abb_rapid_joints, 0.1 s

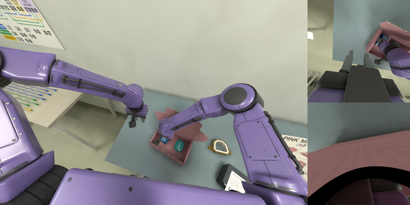R joints 103 2 38 105 -85 -48 140, 392 -42 26, 11 -5 -99, -42 -91 0, 54. L joints 141 28 40 127 -47 -59 78, 392 120 247, 6 -1 -100, -13 -99 0, 34. Torso joints 821. Base. Camera 125 9 750, 61 7 -79, 12 -99 0
T_ROB_R: MoveAbsJ [102.9,1.8,38.0,104.7,-84.8,-48.0,140.2], vmax, fine, tool0;
T_ROB_R: g_MoveTo 53.7;
T_ROB_L: MoveAbsJ [141.3,27.7,39.6,126.8,-47.1,-59.1,78.5], vmax, fine, tool0;
T_ROB_L: g_MoveTo 34.1;
Set_torso [821.1];
Set_base [0.0,0.0,0.0];

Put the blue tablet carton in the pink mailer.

T_ROB_R: MoveAbsJ [102.2,1.4,37.6,103.9,-85.2,-47.6,140.3], vmax, fine, tool0;
T_ROB_R: g_MoveTo 68.7;
